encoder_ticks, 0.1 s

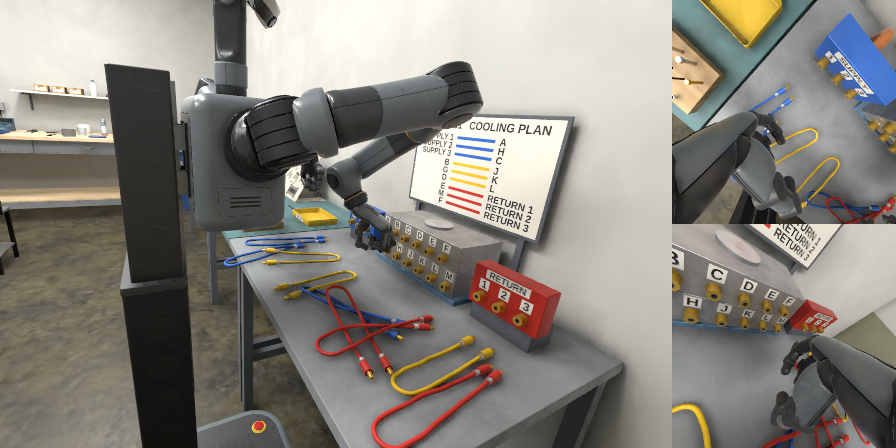R joints 103 42 -104 119 -107 88 -38, 401 -67 948, -4 -1 -100, 72 -69 -3, 13, tips 17 26 107, 26 67 109, 6 44 75, -13 40 67. L joints 88 115 -106 114 -53 71 -93, 397 287 1051, -10 -87 -48, -2 -48 88, 30, tips 17 -15 108, 27 -78 109, 6 -44 75, -13 -40 67. Torso joints 685. Base. Camera -91 -737 1279, 46 83 -30, 88 -46 8
3221,2527,868,3399,835,3055,1612,13,17,26,107,26,67,109,6,44,75,-13,40,67,3054,3361,840,3345,1440,2853,990,30,17,-15,108,27,-78,109,6,-44,75,-13,-40,67,685,0,0,2048

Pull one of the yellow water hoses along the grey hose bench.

3231,2492,861,3390,793,3012,1564,13,18,26,107,26,67,109,6,43,75,-13,41,67,3054,3376,842,3365,1432,2846,996,30,17,-14,108,26,-78,109,6,-44,75,-13,-41,66,686,0,0,2048
